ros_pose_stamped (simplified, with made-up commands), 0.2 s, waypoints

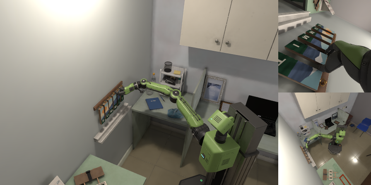R 526 -742 1026, 72 -66 -21, 67 74 0, 46, tips 24 27 125, 20 88 125, 4 88 125, -10 38 59. Base. Camera 859 749 2050, -27 -78 -57, -95 32 1
pose: {position: {x: 0.5257, y: -0.7424, z: 1.0255}, orientation: {x: 0.281, y: 0.726, z: -0.225, w: 0.585}}
gripper: {position: 0.0459}
thumb: {thumb_x: 0.0237, thumb_y: 0.0269, thumb_z: 0.1247}
index: {index_x: 0.0204, index_y: 0.0877, index_z: 0.1249}
middle: {middle_x: 0.0040, middle_y: 0.0880, middle_z: 0.1254}
ring: {ring_x: -0.0097, ring_y: 0.0376, ring_z: 0.0586}
base: {forward: 0.0000, left: 0.0000, turn_left: 0.000}

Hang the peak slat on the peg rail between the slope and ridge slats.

gripper: {position: 0.0448}
thumb: {thumb_x: 0.0246, thumb_y: 0.0280, thumb_z: 0.1247}
index: {index_x: 0.0205, index_y: 0.0876, index_z: 0.1249}
middle: {middle_x: 0.0040, middle_y: 0.0878, middle_z: 0.1254}
ring: {ring_x: -0.0097, ring_y: 0.0377, ring_z: 0.0586}
